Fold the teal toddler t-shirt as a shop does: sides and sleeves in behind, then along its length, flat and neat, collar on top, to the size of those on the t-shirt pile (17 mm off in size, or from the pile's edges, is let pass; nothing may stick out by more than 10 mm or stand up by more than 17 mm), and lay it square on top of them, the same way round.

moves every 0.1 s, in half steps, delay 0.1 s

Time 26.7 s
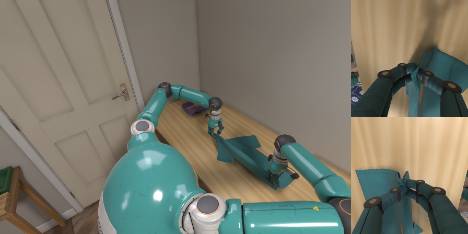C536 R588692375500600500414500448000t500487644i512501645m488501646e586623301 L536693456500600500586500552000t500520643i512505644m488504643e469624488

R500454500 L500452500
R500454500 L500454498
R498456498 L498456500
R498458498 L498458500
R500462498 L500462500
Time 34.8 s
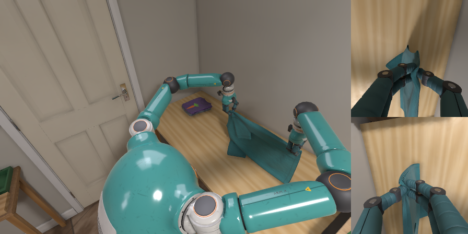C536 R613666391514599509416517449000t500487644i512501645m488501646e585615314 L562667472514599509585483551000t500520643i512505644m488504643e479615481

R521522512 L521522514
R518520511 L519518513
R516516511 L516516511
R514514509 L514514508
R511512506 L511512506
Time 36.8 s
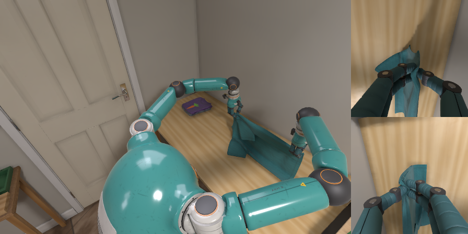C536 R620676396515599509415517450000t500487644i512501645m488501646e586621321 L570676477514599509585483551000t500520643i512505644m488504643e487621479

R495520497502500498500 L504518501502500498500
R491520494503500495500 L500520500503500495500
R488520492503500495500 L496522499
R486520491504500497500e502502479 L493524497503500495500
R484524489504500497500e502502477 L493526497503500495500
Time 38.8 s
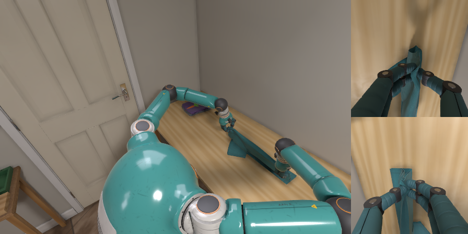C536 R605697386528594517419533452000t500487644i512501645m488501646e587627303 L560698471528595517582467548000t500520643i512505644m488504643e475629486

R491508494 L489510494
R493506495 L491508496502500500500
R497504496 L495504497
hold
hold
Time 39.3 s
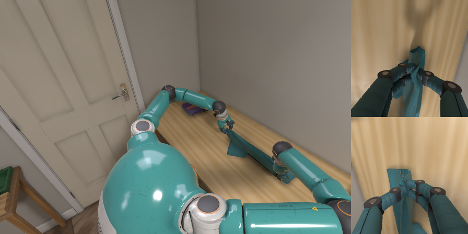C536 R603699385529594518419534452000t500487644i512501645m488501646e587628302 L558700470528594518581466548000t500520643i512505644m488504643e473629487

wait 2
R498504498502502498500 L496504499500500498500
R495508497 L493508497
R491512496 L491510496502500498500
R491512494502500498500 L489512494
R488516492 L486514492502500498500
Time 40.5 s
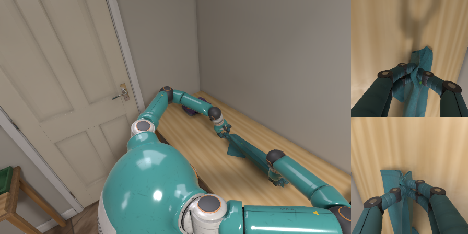C536 R599705382532592520420538454000t500487644i512501645m488501646e586631299 L553706467532593520580462547000t500520643i512505644m488504643e470632488

R484520489 L482518489502500498500
R484518491502500498500 L482518489502500498500
R484520489 L482520489
R484518489 L484518489
R484516489502500498500 L486518491502500498500
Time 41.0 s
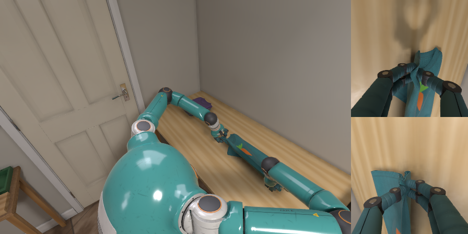C536 R595711379534591522421540454000t500487644i512501645m488501646e586633298 L548711464534592521579460546000t500520643i512505644m488504643e468634489

R486516491 L486518491
R486514491 L486514492
R488512492 L489512494
R491510494 L489510494
R493508495 L491508494500500498500
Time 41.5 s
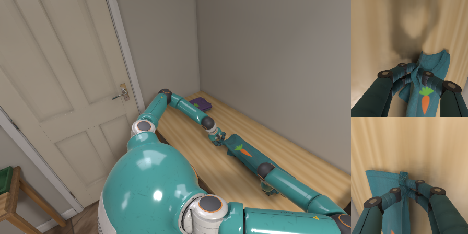C536 R591715377535591522421542454000t500487644i512501645m488501646e586636296 L544716461535591522579459546000t500520643i512505644m488504643e467637489

R495504497
L500502500
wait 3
Rt500527485m500479487 Li500516489
Rt500517491i500493495m500490493 Lt500484494i500505495m500504496
Rt500497499i500514501m500512500 Lt500499500i500482502m500482503
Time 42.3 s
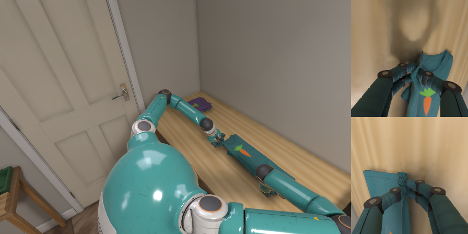C536 R590716376535591522421542454000t500487644i512501645m488501646e586636296 L544717461536591522578458546000t500520643i512505644m488504643e466637490

Rt500483501i500527502m500525501 Lt500511502i500472502m500467503
Rt500479502i500530502m500525501 Lt500515503i500466503m500468503
Rt500481502m500524500 Lm500476501
Rt500492501i500510500m500513500 Lt500506501i500486501m500489501
Rt500498500m500506500 Li500495500m500496500
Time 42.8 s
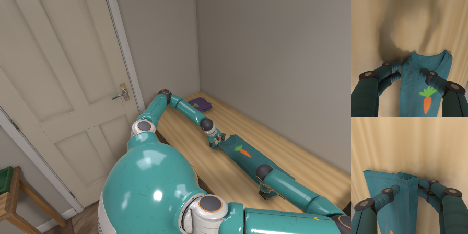C536 R590716376535591522421542454040t500470646i512529647m488525647e586636296 L544717461536591522578458546040t500531646i512474647m488473646e466637490

hold
hold
R500498500 L500498500
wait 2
L498498500
R498498498
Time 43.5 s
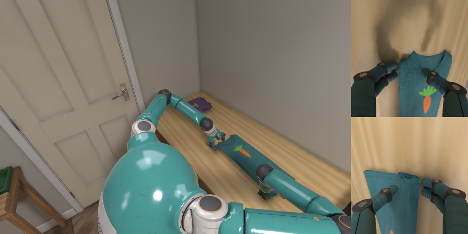C536 R590716376535591522421542454047t500468646i512531647m488531647e586636296 L544717461536591522578458546046t500532646i512469647m488469647e466637490

R498496498 L498498498
L498498498
R498498498 L498496498
R498498498
R498496498 L498498498
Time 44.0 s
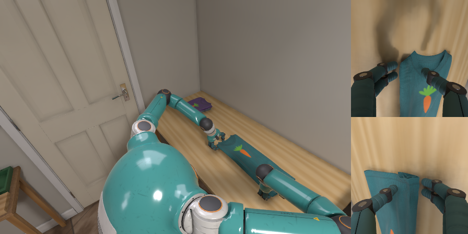C536 R589715376535591522421542454047t500468646i512531647m488531647e586635295 L543716460536591522578458546046t500532646i512469647m488469647e466637490

R498496498 L498496498
R493494497 L493494495500500502500
R489492494498500502500 L489492494499500504500
R486492492497500505500 L488490492499500504500
R486492491 L488490492499500504500
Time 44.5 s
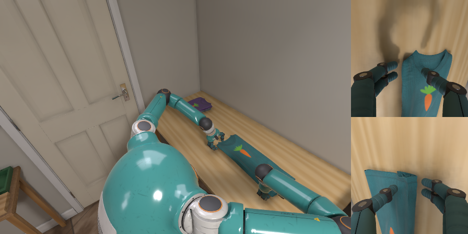C536 R588713375535591522421541454047t500468646i512531647m488531647e586634295 L541714459534591522579459546046t500532646i512469647m488469647e465636490

R488490490499500504500 L486492491497500505500
R488490492497500505500 L486492492e496486501
R486490492497500505500 L486492492496500503500
R486488492497500505500 L486490492497500505500
R488478492496504509500 L486478491494496509500
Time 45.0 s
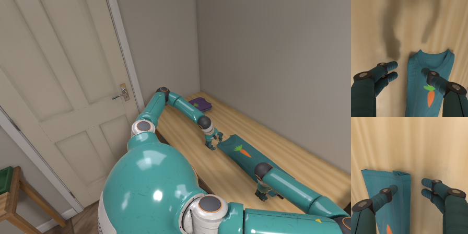C536 R584711372531593520420537453047t500468646i512531647m488531647e585633293 L538712457532593520580463547046t500532646i512469647m488469647e464633490

R486468492494508513500 L484466489490492512500
R488462492494508513500 L484462489490492512500
R488462492494508513500 L484464489490492512500
R495462497494512513500 L490460492490488510500
R502460502496516511500 L497458493491486508500
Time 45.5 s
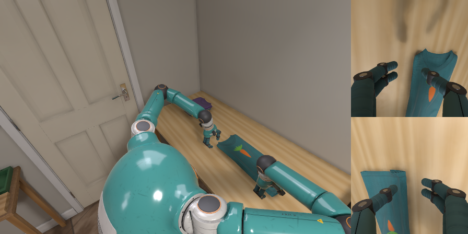C536 R580702370522597514414526457047t500468646i512531647m488531647e585627292 L533704454521597514580475554046t500532646i512469647m488469647e463628490

R505458503496516511500 L501458494493486507500
R505458503496516511500e498476509 L501458494493486507500
R507456503496516509500e498474509 L501458494491484508500
R507458503498516509500 L498458492491484508500
R505458503498516511500 L501458494493486507500
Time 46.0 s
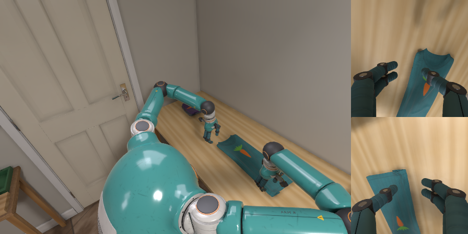C536 R581690370512599507405514471047t500468646i512531647m488531647e584620294 L532691452512599508572486568046t500532646i512469647m488469647e464622489

R505460503496514511500 L501460494493488507500
R503476504497508507500 L499476496495492505500
Le502490498
R500500500
hold
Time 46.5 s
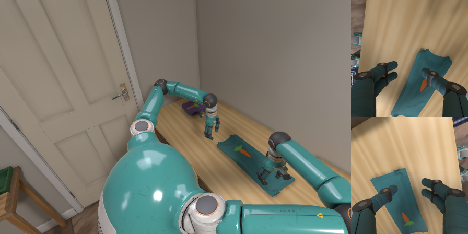C536 R581683371507600505403508479047t500468646i512531647m488531647e584619295 L532684451507600504567492573046t500532646i512469647m488469647e465619488

B501501500
B509504500
B522511500
L505504505500500500500 B534517500
B540521500
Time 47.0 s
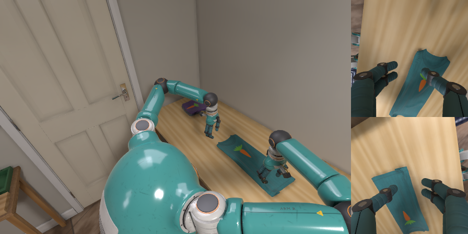C536 R583683374507600505403508479047t500468646i512531647m488531647e586619298 L534683454507600505567491573046t500532646i512469647m488469647e467619492

B538519500
B527513500
B511505500
hold
hold
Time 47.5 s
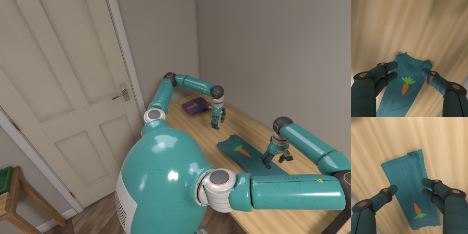C536 R594683391507600504403507479047t500468646i512531647m488531647e595619314 L545685471507600504567492573046t500532646i512469647m488469647e477619507

hold
hold
hold
hold
hold
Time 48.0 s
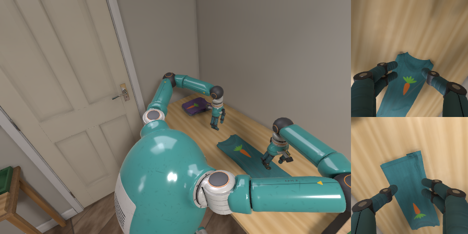C536 R593683390507600505403508479047t500468646i512531647m488531647e595619313 L544684470507600504567492573046t500532646i512469647m488469647e476619507

R503500507500504500500t500496500i500504500m500504500 L502500491500496500500t500504500i500496500m500496500
R507500517500510500500 L507502482500490500500
R510502522500512502500 L510502476498488500500
R511502524500514502500 L509500474498486500500
R511502526500518500500 L510500469498482500500
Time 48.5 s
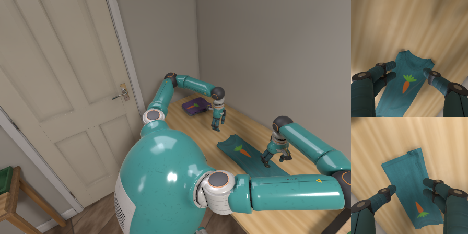C536 R594683393506600504402507484053t500464646i512534647m488534647e596619317 L545684466507600504563492577052t500535646i512466647m488466647e479619506

R514502530500520500500 L512502465498480500500
R514504532500520502500 L514504465498480500500
R513506534500522502500 L515506462498478500500
R513506536500524502500 L517508460498476502500
R514506538500524502500 L517508460498476502500
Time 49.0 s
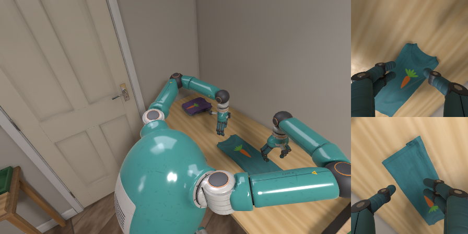C536 R598684401506600503400505503054t500464646i512535647m488535647e597621326 L549685457505600504547494588053t500536646i512465647m488465646e488620503

R514510538500526502500 L516508458498474500500
R512512539500528502500 L518510458498472500500e540500476
R510512539500528502500 L521512459498472500500e538500476
R508512539500528502500 L521514459498472500500e536502477
R507516537500528502500 L519516460498472500500
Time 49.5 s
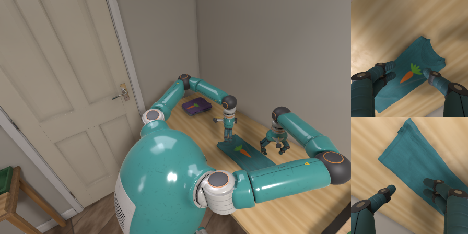C536 R601687412504600502404503528054t500464646i512535647m488535647e598623337 L554688446503600504524496597053t500536646i512465647m488465646e500620497

R505516536500530500500e496504542 L519516460498472500500
R503518534500530502500e495504540 L519518462496472501500
R501518535500530502500 L521520463496470501500
R498522533498528502500 L519522464498470500500
R498520531500528502500 L520518466498472498500
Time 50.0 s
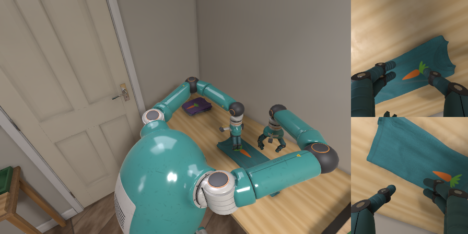C536 R602692422502600500416501554054t500464646i512535647m488535647e597625348 L559693435501600502496498600053t500536646i512465647m488465646e510623490

R495522527500528502500 L518520468498472500500
R493522526500528502500 L519522470498474500500
R491524526500526500500 L519524470498476500500
R488526525500524500500 L519528472498476500500
R487534525502524500500 L519534474498478500500
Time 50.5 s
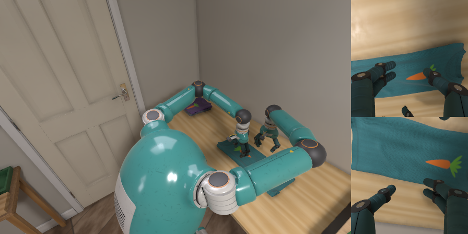C536 R600698431500600499435500576054t500464646i512535647m488535647e595630358 L565699425500600500468499595053t500536646i512465647m488465646e519628481

R488538523502524500500 L520536476500482498500e521514473
R491534516500518500500 L515534483500486498500e517490474
R496526511500514500500 L505528485498490500500e517440460
R497526505500512500500 L502526491500492500500e517402440
R496526503500508500500 L506522499502492498500e514428446
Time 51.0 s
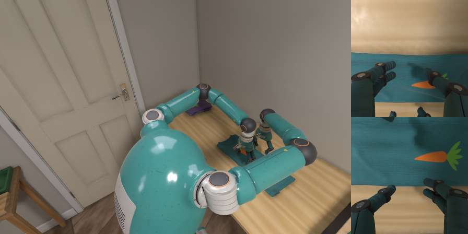C536 R597707435500600500449500586054t500464646i512535647m488535647e593635362 L568708420499600500455500590053t500536646i512465647m488465646e523624474

R498530500 L503526504e508480476
R500526502 L501526504
R500522500 L500522502
hold
R500502500
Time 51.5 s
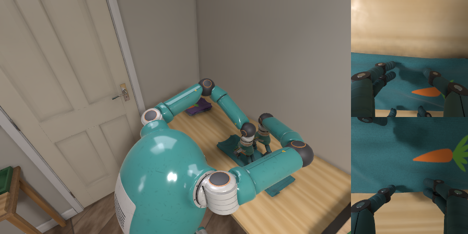C536 R597714435500600499452500588054t500464646i512535647m488535647e593638363 L569715420500600500452500588053t500536646i512465647m488465646e525617467

L500500500
hold
hold
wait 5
R500504500 L500504500e501492494
R500508500 L500508500500500498500e502484487
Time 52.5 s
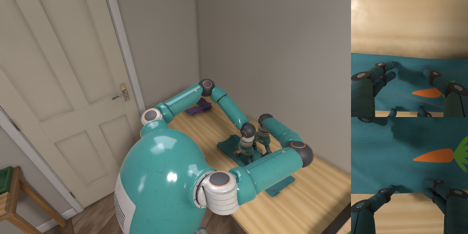C536 R597714435500600500452500588054t500464646i512535647m488535647e593639363 L569715420500600500452500588053t500536646i512465647m488465646e526616466

R500510500502500500500 L500508498e503482483
R500508500 L498508498502500498500e504484481
R500508500 L500508500e504482479
R500510500 L500510500500500498500e502482481
R500508500 L500508500499500496500e504482479
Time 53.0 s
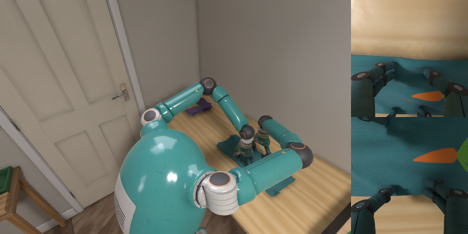C536 R597716436500600501452499588054t500464646i512535647m488535647e593640363 L569718420503600501452501588053t500536646i512465647m488465646e527611461

R498512498500500502500 L498510500e504488479
R500510500 L500508500502500498500e504488479
R500508500 L500510500502500498500e502486479
R500506500
hold
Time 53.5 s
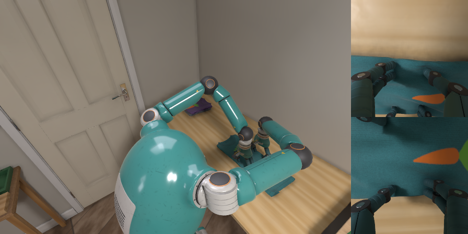C536 R597718436499600501452499588054t500464645i512535646m488535647e593641363 L569719420505600501452501588053t500536646i512466646m488465646e527608456

L500504502
hold
Li500499500
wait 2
R500506500t500503500i500497500m500497500 L500506502t500497499i500503500m500503500
R500508500t500505500i500495500m500495500 L500508502t500495500i500504500m500505500
hold
Rt500505500i500495500m500495500 Lt500495500i500504500m500505500
Rt500505500i500495500m500495500 Lt500495500i500504500m500505500
Rt500505500i500495500m500495500 Lt500495500i500504501m500505500
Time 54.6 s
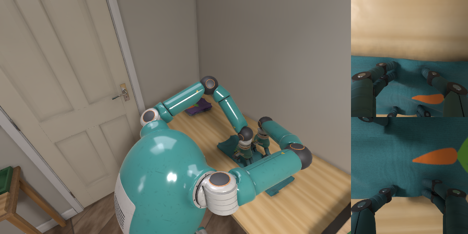C536 R597718436500600501452499588047t500467645i512531646m488531647e593641363 L569719420505600501452501588047t500533645i512468646m488469647e527608456

Rt500505500i500495500m500495500 Lt500495500i500504501m500505500
Rt500505500i500495500m500495500 Lt500495500i500504501m500505500
Rt500505500i500495500m500495500 Lt500495500i500505500m500505500
Rt500505500i500495500m500495500 Lt500495500i500505500m500505500
Rt500505500i500496500m500495500 Lt500495500i500505500m500505500
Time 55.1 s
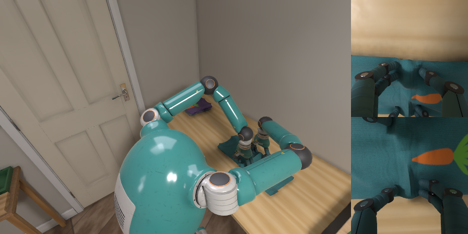C536 R597718436500600501452499588037t500471646i512525646m488525647e593641363 L569719420505600501452502588037t500527645i512472647m488475647e527608456

Rt500505500i500496500m500495500 Lt500495500i500505500m500505500
Rt500505500i500496500m500495500 Lt500495500i500505500m500505500
Rt500505500i500496500m500495500 Lt500495500i500505500m500505500
Rt500505500i500496500m500495500 Lt500495500i500504500m500505500
Rt500505500i500496500m500495500 Lt500495500i500504500m500506500
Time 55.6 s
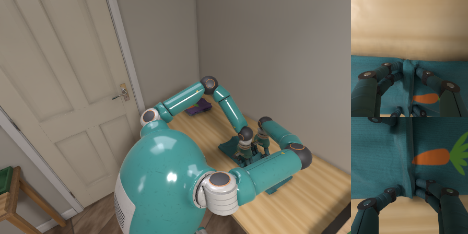C536 R597718436500600501452499588025t500477645i512520646m488519647e593641363 L569719420505600501452501588025t500521645i512477646m488480647e527608456

Rt500505500i500496500m500495500 Lt500495500i500504501m500506500
Rt500505500i500496500m500495500 Lt500495500m500506500
R502510500t500505500i500496501m500495500 Lt500495500i500504501m500506500
Rt500505500i500496501m500495500 Lt500495500i500505500m500506499
Rt500505500i500496500m500495500 Lt500495500i500505500m500507499
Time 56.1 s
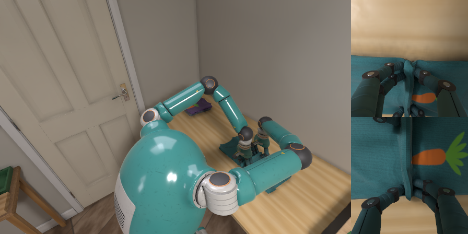C536 R597718436500600501452499588014t500483645i512514646m488513647e593641363 L569719420505600501452501588014t500515646i512482647m488487647e527608456

Rt500505500i500495500m500495500 Lt500494500i500505500m500507499
Rt500505500i500495500m500494500 Lt500499500i500505500
Rt500500499i500495500m500494500 Li500505500m500507499
Rt500500499i500494499m500493499 Li500506500m500507499
Ri500494499m500498499 L498510502t500499499i500506499m500507499
Rt500501500i500494500 Li500506499m500503499
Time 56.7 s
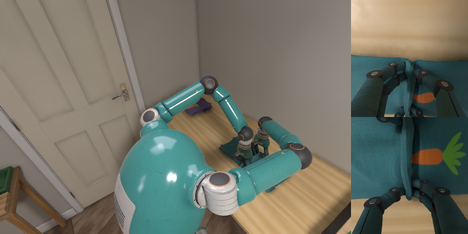C536 R597718436499600501452499588007t500485646i512509647m488508648e593641364 L569719420505600501452502588007t500514646i512487647m488492648e527608456

Rt500501500i500494500 Lt500491497i500506498m500508497
Rt500506498i500495498m500494498 Lt500480491i500514494m500516492
Rt500518492i500486493m500484493 Lt500471484i500522489m500524487
Rt500528485i500479488m500477488 Lt500469482i500523488m500526486
Rt500530483i500477487m500476487
Lt500471482
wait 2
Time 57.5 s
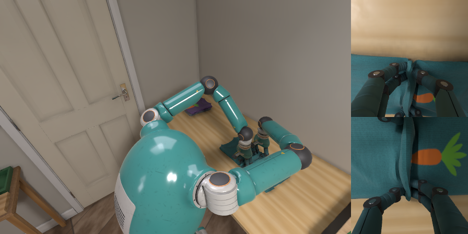C536 R597718436499600501452499588003t500486645i512506646m488506646e593641364 L569719420505600501452502588002t500511645i512490646m488493647e527608456

R502500498 L498500502502500502500
R502492498498500498500e499486504 L498492502m500525486
R502482498 L498484500
R502474500498500500500 L500476500502500500500
R502470500 L500470500
R500466500 L500466500
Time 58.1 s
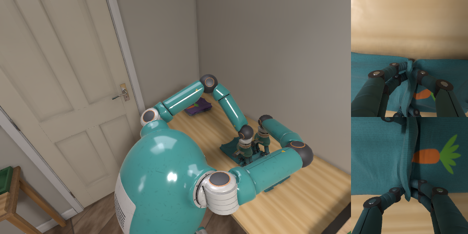C536 R597715436500600500452500588003t500486645i512506646m488506646e593638364 L569716420505600503452500588002t500511645i512490646m488494647e527605456

R500464500 L500464500
R500462500498500502500 L500462498502500498500
R500458500 L500458500
R500458500 L498456500
R500456500 L498454500
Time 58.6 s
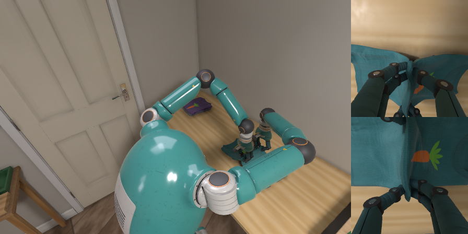C536 R597704436499600499452500588003t500486645i512506646m488506646e593633363 L569705420506600504452500588002t500511645i512490646m488494647e523598457

R500452502498502502500e496470503 L500454500
R500450502 L500452500
R500448500 L498448500
R500448500 L498448500502502500500
R500448500500502500500 L500448500
